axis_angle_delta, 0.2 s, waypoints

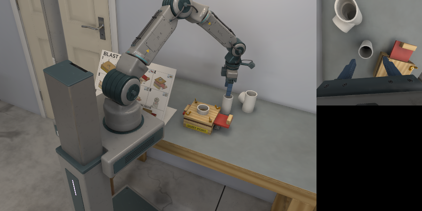R 606 -165 150, 0 0 -100, -82 -57 0, 72. Base. Camera -551 -699 944, 61 52 -59, 66 -75 2

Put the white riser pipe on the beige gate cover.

position: 1.4 -0.5 -1.3; rotation: -0.05 -1.00 -0.02 0.4
base: 0.0 0.0 0.0
